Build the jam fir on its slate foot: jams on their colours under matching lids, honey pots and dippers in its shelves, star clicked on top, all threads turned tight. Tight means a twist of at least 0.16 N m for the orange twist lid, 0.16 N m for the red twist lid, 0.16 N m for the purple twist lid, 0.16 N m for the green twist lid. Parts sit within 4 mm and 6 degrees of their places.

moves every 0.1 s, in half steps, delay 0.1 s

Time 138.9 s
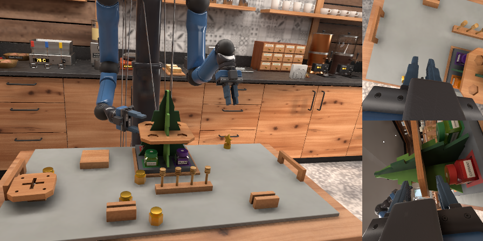C520 R469602507585499448501600500054e409567609 L554574508517585451404502471020e522567601

R448500528500500503500
R441502524497500506500
R438504499493498519500
R437510459490496537500
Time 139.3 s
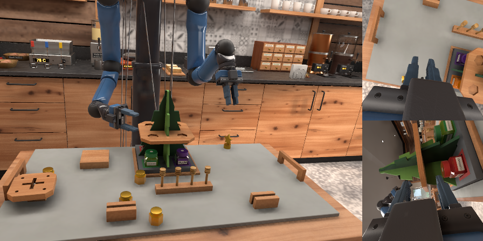C520 R457602512585502448497600499054e413566613 L554574508517585451404502471020e522567601

R433514425487494551500
R425518407488492563500
R420516402490488568500
R418514403495486569500
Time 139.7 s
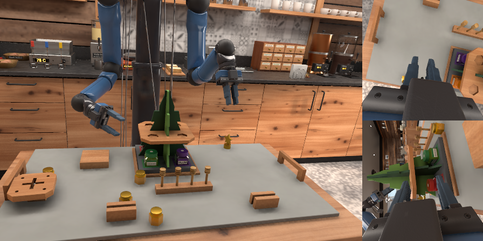C520 R444605498583527450464592489054e413568602 L554574508517585451404502471020e522567601

R417512407498486569500
R416510409503486569500
R414508407506486569500
R413506409510488568500
